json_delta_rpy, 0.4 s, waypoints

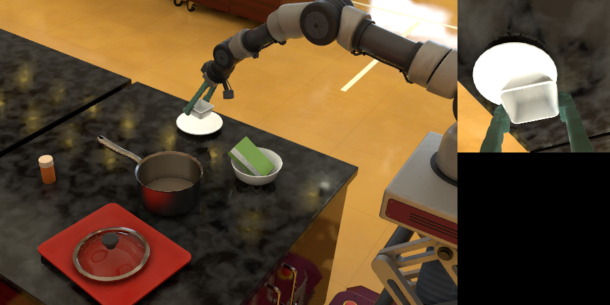R 854 -81 95, 50 -7 -86, 13 99 0, 64. Camera -87 1182 1023, 44 -69 -57, -83 -56 3

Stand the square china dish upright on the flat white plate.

{"arm": {"position": {"x": 12.7, "y": -25.8, "z": -31.7}, "rotation": {"roll": -0.2, "pitch": -0.3, "yaw": 0.5}, "grip": 0.52}}
